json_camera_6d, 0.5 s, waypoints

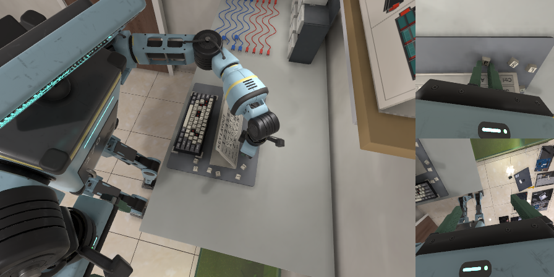R -182 192 394, 2 47 88, -24 86 -46, 110. L 145 48 815, -10 41 91, -45 79 -41, 15. Base. Camera 770, -1 -47 -88
{"right": {"position": [-0.182, 0.192, 0.394], "rotation": [0.972, 0.200, -0.126, -0.236, 0.858, -0.456], "gripper": 0.110}, "left": {"position": [0.145, 0.048, 0.815], "rotation": [0.889, 0.446, -0.105, -0.447, 0.794, -0.412], "gripper": 0.015}, "base": [0.000, 0.000, 0.000]}

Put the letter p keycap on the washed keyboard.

{"right": {"position": [-0.181, 0.192, 0.394], "rotation": [0.972, 0.200, -0.126, -0.236, 0.858, -0.456], "gripper": 0.110}, "left": {"position": [0.133, 0.005, 0.742], "rotation": [0.899, 0.427, -0.095, -0.424, 0.800, -0.424], "gripper": 0.009}, "base": [0.000, 0.000, 0.000]}
